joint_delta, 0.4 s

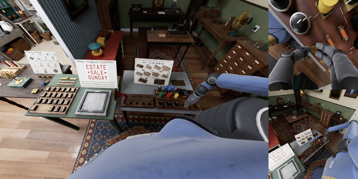R joints 97 104 -132 122 -61 -19 167, 307 -644 71, -1 0 -100, 44 -90 0, 13, tips 0 -19 177, 15 17 178, -15 17 178. Torso joints 849. Base. Head -20 54. Camera 120 -35 879, 55 -19 -81, -34 -94 -1

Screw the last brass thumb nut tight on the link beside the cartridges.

R445492541502520504286510t500496500i500505500m500505500 B500500500
